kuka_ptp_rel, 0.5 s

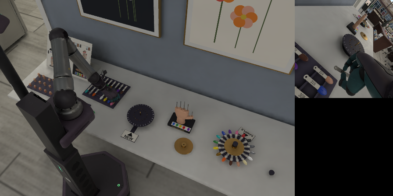R joints -44 63 -24 118 -46 19 152, 394 12 73, -3 0 -100, 24 -97 -1, 1, tips 18 35 106, 18 57 108, 6 45 63, -10 43 56, -22 42 51. Torso joints 813. Base. Camera -384 -880 1501, 50 39 -78, 57 -82 -4

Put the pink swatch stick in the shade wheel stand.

PTP_REL {A1 -1.09, A2 25.10, A3 -24.08, A4 7.12, A5 7.33, A6 -40.83, A7 -12.29}
GRIP(0.4)
SET_little({little_x -0.5, little_y 0.9, little_z -1.2})
SET_torso({t1 -1.2})
